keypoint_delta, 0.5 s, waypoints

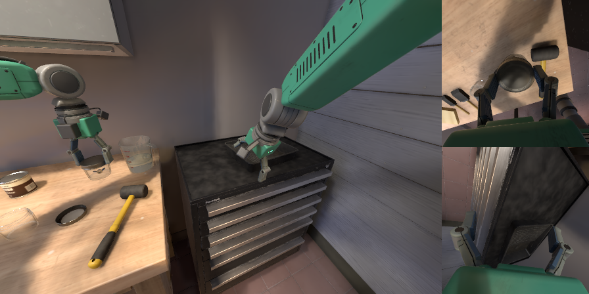R 89 254 411, -19 88 44, -49 -48 73, 116. L -377 232 381, -1 100 1, 99 1 14, 65. Base. Head 0 26. Camera 1258, 0 44 90, 100 0 0

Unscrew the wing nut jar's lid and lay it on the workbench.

R386530458361473510510446533 L614498471488499462515500539 B500500500
